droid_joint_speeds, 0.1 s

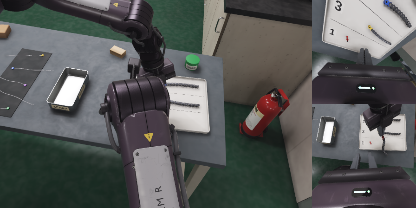R joints 85 16 -74 97 -71 -12 -80, 494 127 188, 25 51 -82, 91 -42 2, 22. L joints 103 37 -116 74 -56 22 37, 631 200 88, 16 -29 -94, 98 -6 19, 2. Torso joints 690. Camera 351 -202 688, 33 51 -80, 89 -45 8

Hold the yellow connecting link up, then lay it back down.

[0.00, 0.00, 0.00, 0.00, 0.00, 0.00, 0.00, 0.80, -0.20, -0.23, -0.26, -0.68, -0.19, 0.49, -0.39, 1.00, 0.000]
